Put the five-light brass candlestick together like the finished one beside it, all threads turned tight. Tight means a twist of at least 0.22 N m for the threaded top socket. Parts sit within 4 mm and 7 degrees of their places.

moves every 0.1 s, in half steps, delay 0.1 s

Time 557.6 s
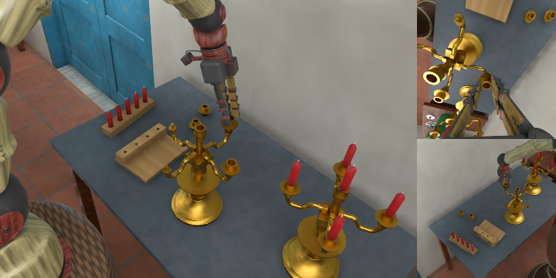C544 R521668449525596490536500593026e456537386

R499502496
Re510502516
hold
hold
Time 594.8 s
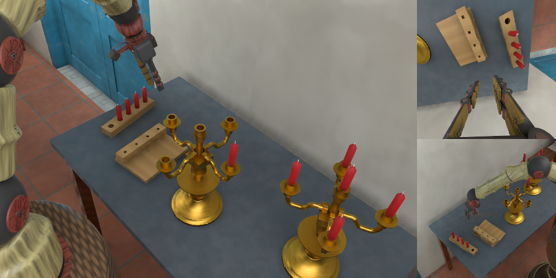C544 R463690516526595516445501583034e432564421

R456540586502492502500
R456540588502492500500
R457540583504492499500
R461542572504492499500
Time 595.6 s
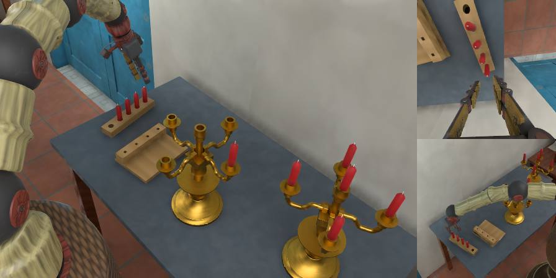C544 R449707545524595518438501578034e427591438

hold
R500500498
hold
hold
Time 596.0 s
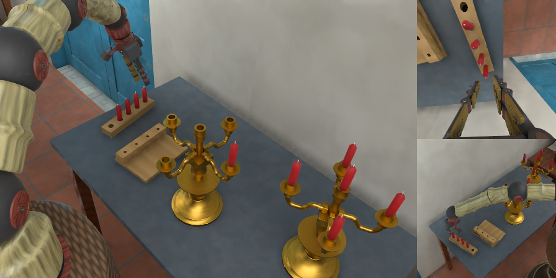C544 R449708545524595519437500578034e427592438

hold
hold
R499496496
R499506496
R501524496
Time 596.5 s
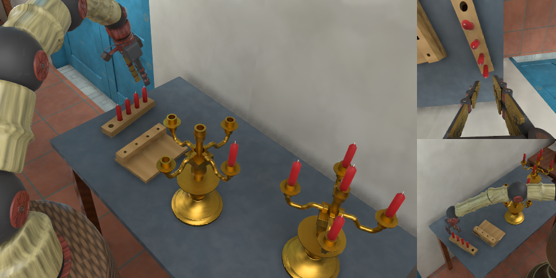C544 R449709545524595519437500578034e427592438

R501538496
R501542496
R499538496
R499540496
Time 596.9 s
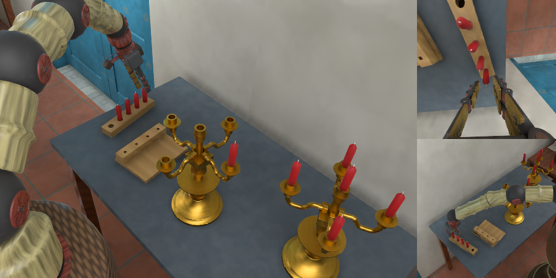C544 R449719545524595519437500578034e427599440

R499536496
R499532496
R499520496502500500466
R499510496
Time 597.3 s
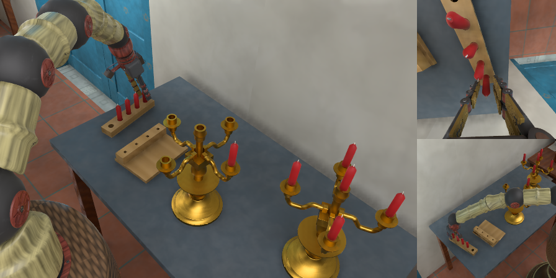C544 R449727545524595519437500578034e427605441

hold
hold
hold
hold
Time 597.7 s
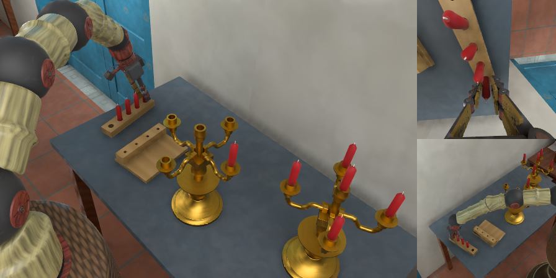C544 R449727545524595520437500578020e427605441

hold
hold
hold
R501482496
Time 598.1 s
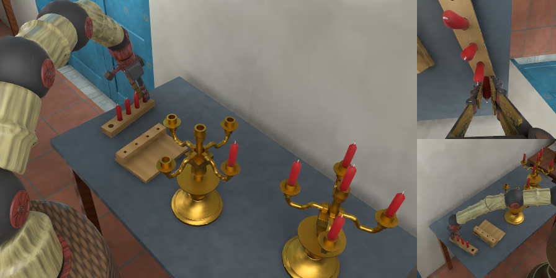C544 R449727545524595520437500578017e427605441

R501470496
R500460498
R499460494498500500500
R501446494
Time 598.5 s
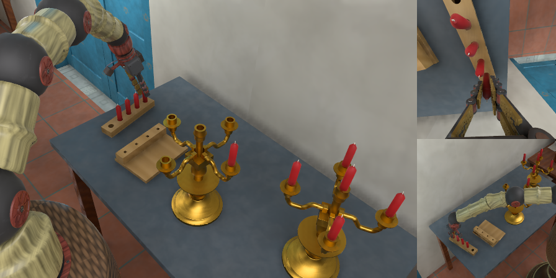C544 R449721545524595520437500578017e427600440

R503434487
R510434455500502500500
R518440424500504500500
R522446407
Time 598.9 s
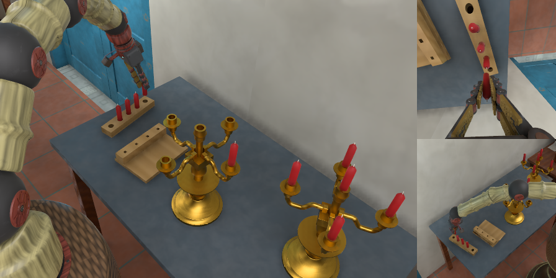C544 R451710539524595520438499578017e428589437

R524450404498504500500
R524454404
R522454405496504501500
R519454403496504501500
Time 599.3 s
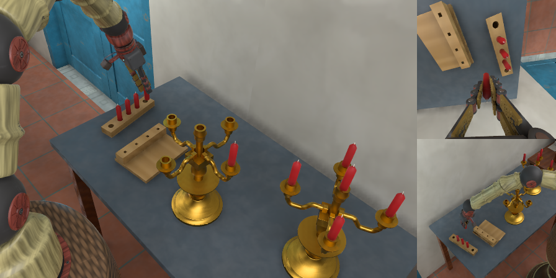C544 R456698516524595519440499580017e430565421

R519454403498504498500
R517454402498506498500
R513452403
R509452404498504500500
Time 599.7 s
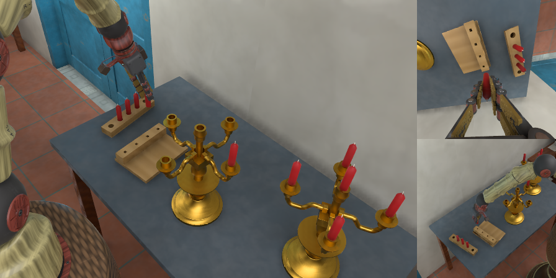C544 R460688495525595518442499582017e431550406

R509454402498504500500
R509454402498504500500
R507452404498504500500
R509452402498504498500
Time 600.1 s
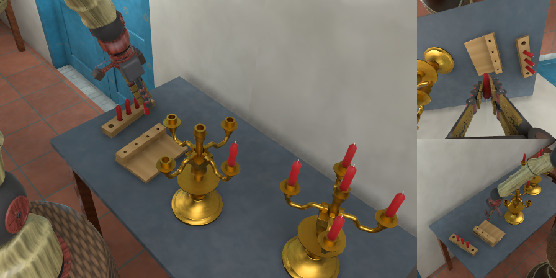C544 R461679474525595518444499583017e431538389

R511452403498504498500
R513454405498504500500
R517456404498504500500
R524456404498504500500
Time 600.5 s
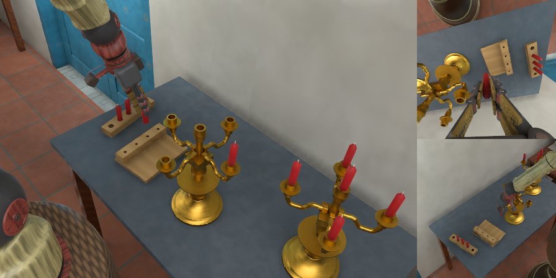C544 R464669454526595517446499584017e429529370

R528454406498504500500
R532456407498504498500
R537458408498506498500
R539458409
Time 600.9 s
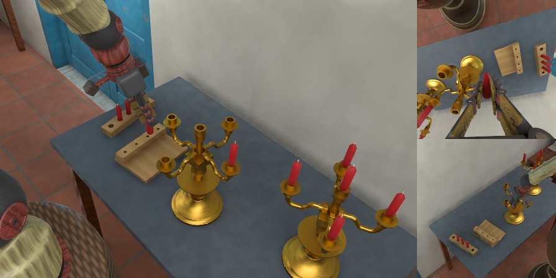C544 R471661433526595516449499586017e426523351

R541458411498504498500
R542462413498504498500
R537470420498504498500
R526490445
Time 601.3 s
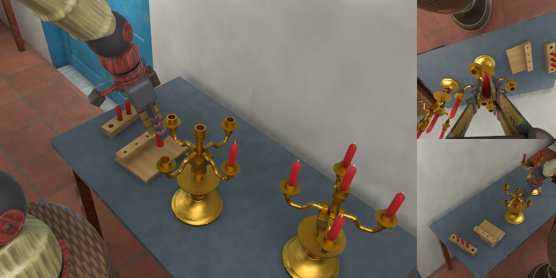C544 R479653415527595516451499587017e421519336

R516508470
R507512486498502500500
R505506493500502500500
R501500496
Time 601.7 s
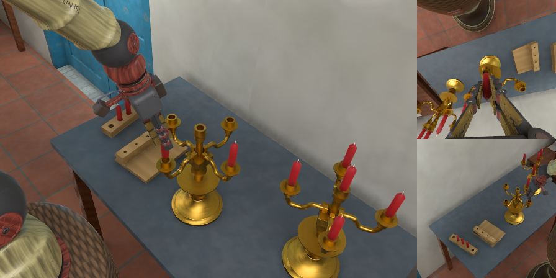C544 R481656411527595514452500588017e421520336

R499498494
hold
hold
hold
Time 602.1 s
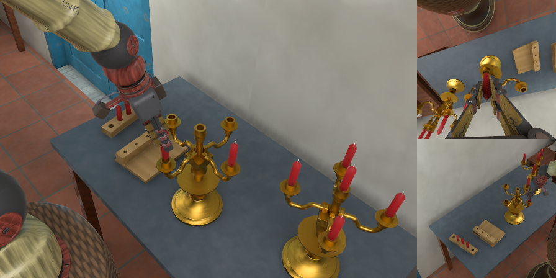C544 R481656411527595515452500588017e421520336

hold
hold
hold
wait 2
R499498496502500500500
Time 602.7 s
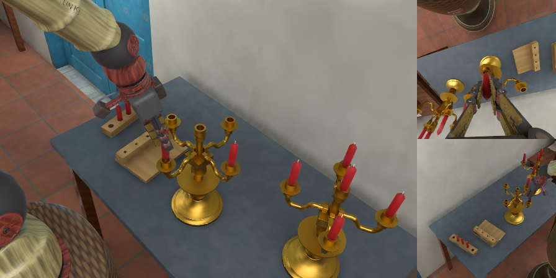C544 R481656411527595515452500588017e421520336

R499500496502500498500
R499502494502500498500
R497504495502500498500
R497506495502500498500
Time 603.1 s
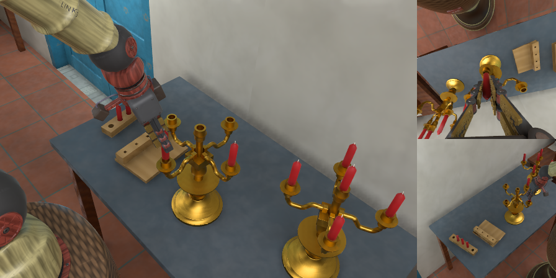C544 R481657410529595516452500588017e420520335

R499508496
R502508498
R502508498
R499508496
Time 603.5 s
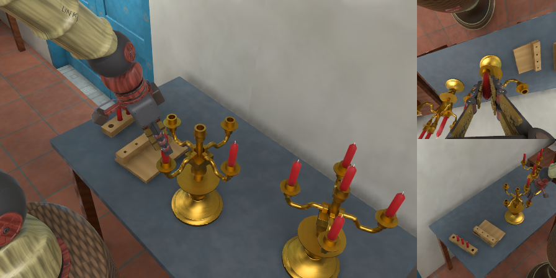C544 R481659410529594516452500588017e421521336

R499508496
R499508496
R499508496
R499508496
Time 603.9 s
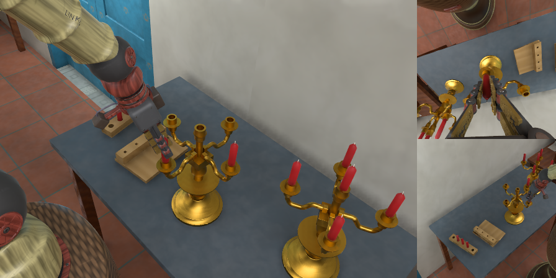C544 R481662410529594516452500588017e422521338

R499506496
R499502496
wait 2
R500498498500500500514
hold
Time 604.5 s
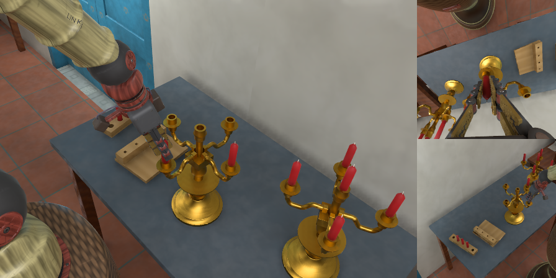C544 R481663410529594516452500588017e422522338

hold
hold
hold
hold
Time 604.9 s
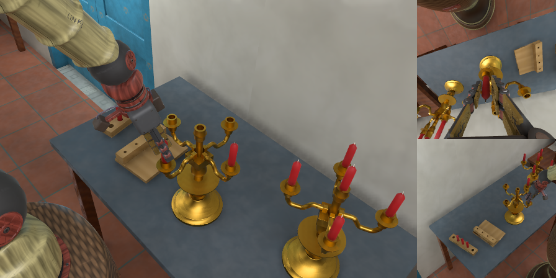C544 R481663410529594516452500588031e423522338

hold
hold
hold
hold
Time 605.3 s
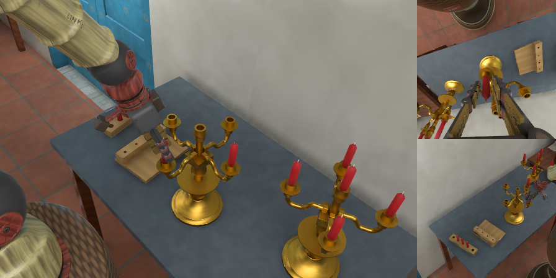C544 R481663410529594516452500588031e423522338

R499472496
R493448495499500504503
R464442496488500519500
R433454505479500535500
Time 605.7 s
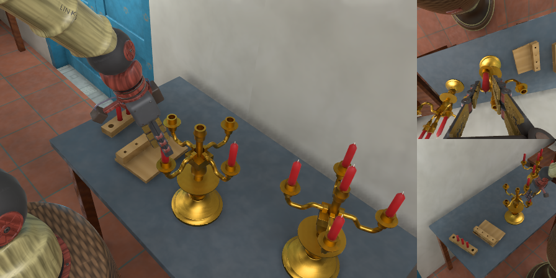C544 R478655410524596513452500588031e420519335

R426486537482500537500
R435516566486500528500
R446534580490500519500
R456536586494500512500
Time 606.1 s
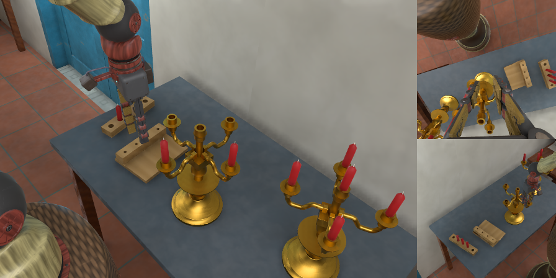C544 R465655420505600502452501588034e425518345

R462538586
R466538588
R469538589
R471540591
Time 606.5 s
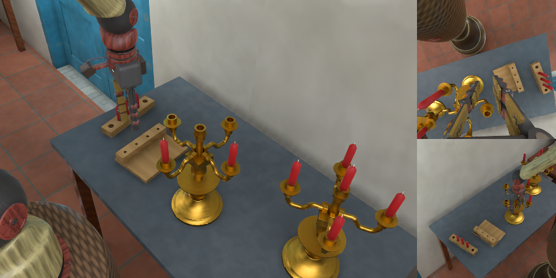C544 R458664440502600500452501588034e431523365

R471542591
R471540591
R471540591
R471540589
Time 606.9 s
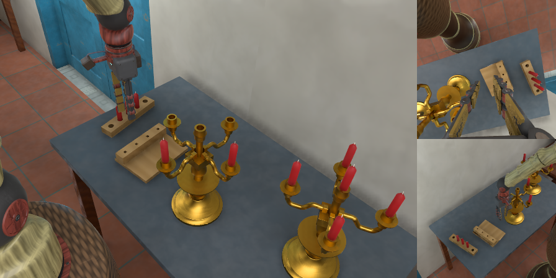C544 R451674463502600499452501588034e433533388

R469540589504498499500
R469540589505498495500
R466542588506500492500
R466544588508500492500
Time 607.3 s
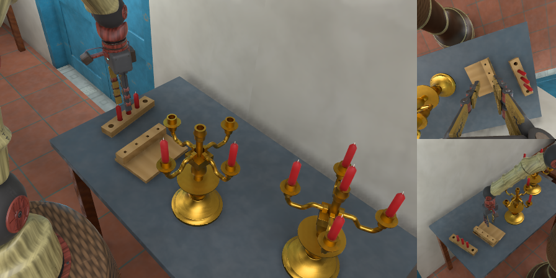C544 R444684483505600501452501588034e430544404

R466546586510500490500
R464546584511500485500
R462546585513500483500
R461546583514500480500
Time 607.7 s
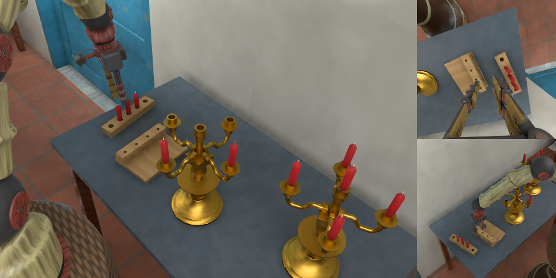C544 R438693499513599506452501588034e426553414

R462548578514498480500
R466548569513498483500
R479542544508500490500
R490532519505500495500
